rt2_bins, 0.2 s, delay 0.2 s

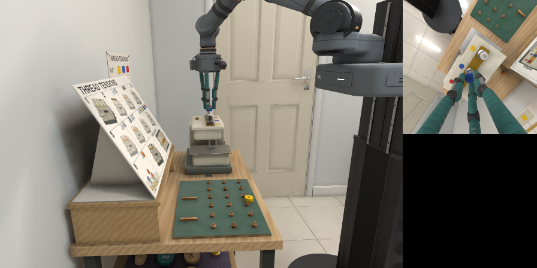R 511 -210 243, 0 1 -100, 25 97 1, 24. Base. Camera 561 832 413, -2 -96 -26, -100 2 -2

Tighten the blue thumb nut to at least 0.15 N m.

0 128 128 128 128 127 212 176 128 128 128
